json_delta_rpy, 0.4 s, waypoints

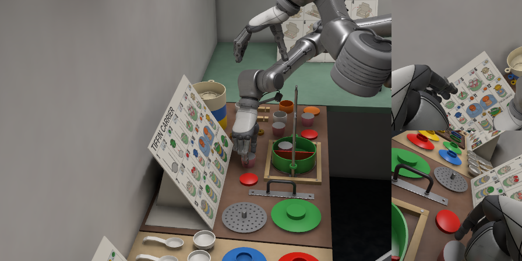R 692 32 41, -8 4 -100, 26 96 2, 32, tips 13 17 134, 16 83 135, 7 47 80, -11 43 71. L 650 63 396, 0 0 -100, -100 0 0, 104, tips 9 10 133, 25 -112 135, 6 -113 135, -11 -113 131. Base. Camera 539 1319 950, 21 -82 -53, -98 -20 -7

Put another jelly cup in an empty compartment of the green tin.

{"right": {"position": {"x": 0.7, "y": 0.6, "z": -3.0}, "rotation": {"roll": 0.0, "pitch": -0.1, "yaw": 0.0}, "grip": 0.24, "thumb": {"thumb_x": 1.1, "thumb_y": 4.9, "thumb_z": 0.0}, "index": {"index_x": 0.1, "index_y": -7.0, "index_z": 0.0}, "middle": {"middle_x": 0.0, "middle_y": 0.2, "middle_z": -0.5}, "ring": {"ring_x": 0.0, "ring_y": 0.0, "ring_z": 0.1}}, "left": {"position": {"x": -0.2, "y": 0.0, "z": 0.1}}, "base": {"forward": 0.1, "left": 0.0, "turn_left": 0.0}}
